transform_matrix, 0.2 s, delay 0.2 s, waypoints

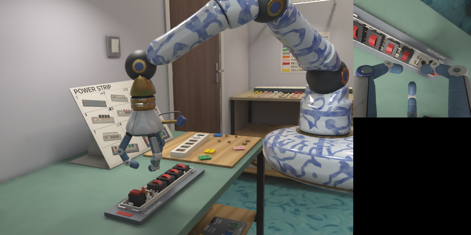R 436 407 83, 0 0 -100, 4 100 0, 40, tips 0 -29 133, 24 14 133, -24 14 133. Base. Camera 10 1021 348, 47 -86 -19, -88 -47 -4
matrix: -0.999 0.044 0.000 0.436 0.044 0.999 -0.003 0.407 0.000 -0.003 -1.000 0.083; gripper: 0.040; thumb: 0.000 -0.029 0.133; index: 0.024 0.014 0.133; middle: -0.024 0.014 0.133
base: 0.000 0.000 0.000

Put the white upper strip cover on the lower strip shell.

matrix: -0.936 0.352 -0.003 0.458 0.352 0.936 -0.008 0.310 0.000 -0.008 -1.000 0.084; gripper: 0.086; thumb: 0.000 -0.050 0.147; index: 0.045 0.026 0.147; middle: -0.045 0.026 0.147
base: -0.001 0.000 0.001
